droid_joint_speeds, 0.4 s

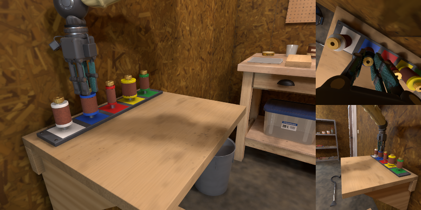R joints 118 26 37 60 -47 -72 27, 967 -337 993, 1 0 -100, -21 -98 0, 25. Torso joints 603. Base. Camera 631 209 1165, 19 -91 -37, -98 -19 -4

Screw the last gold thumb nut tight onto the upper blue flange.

[0.10, -0.14, -0.34, 0.00, 0.32, 0.11, 1.95, 0.85, -0.001, 0.000, 0.000, 0.000]
